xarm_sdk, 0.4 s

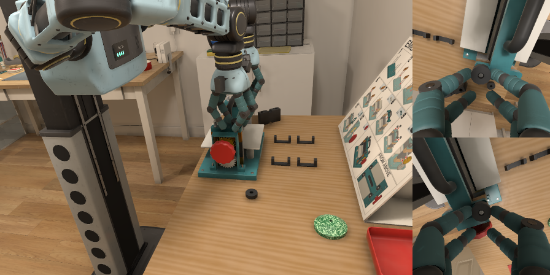R 414 -105 946, 0 0 -100, 94 -34 0, 23, tips 19 -19 131, 19 20 131, -19 16 130, -19 -16 130. L 415 98 945, 0 -1 -100, -97 -23 0, 23, tips 18 19 131, 19 -20 131, -19 -15 130, -19 15 130. Base. Camera 546 -757 1257, -26 85 -46, 96 24 -10
right.set_servo_cartesian([413.6, -105.4, 945.7, -179.9, 0.1, 70.3])
right.set_gripper_position(173)
right.move_thumb(18.9, -19.0, 130.9)
right.move_index(18.6, 19.9, 131.3)
right.move_middle(-18.6, 16.2, 129.9)
right.move_ring(-18.6, -15.9, 129.9)
left.set_servo_cartesian([415.4, 98.4, 944.6, 179.8, -0.3, -76.8])
left.set_gripper_position(173)
left.move_thumb(18.4, 19.0, 131.2)
left.move_index(18.6, -19.9, 131.3)
left.move_middle(-18.6, -15.3, 129.9)
left.move_ring(-18.6, 15.5, 130.3)
base.move(0.0, 0.0, 0.0)

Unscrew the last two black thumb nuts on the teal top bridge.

right.set_servo_cartesian([418.8, -106.4, 945.1, -179.9, 0.1, 86.3])
right.set_gripper_position(223)
right.move_thumb(18.9, -23.3, 131.2)
right.move_index(18.6, 24.3, 131.3)
right.move_middle(-18.6, 19.4, 130.0)
right.move_ring(-18.6, -19.1, 130.0)
left.set_servo_cartesian([410.4, 96.8, 944.1, 179.8, -0.4, -59.1])
left.set_gripper_position(222)
left.move_thumb(18.3, 23.1, 130.3)
left.move_index(18.6, -24.3, 131.2)
left.move_middle(-18.6, -18.0, 129.3)
left.move_ring(-18.6, 18.4, 129.1)
base.move(0.1, 0.1, 0.0)
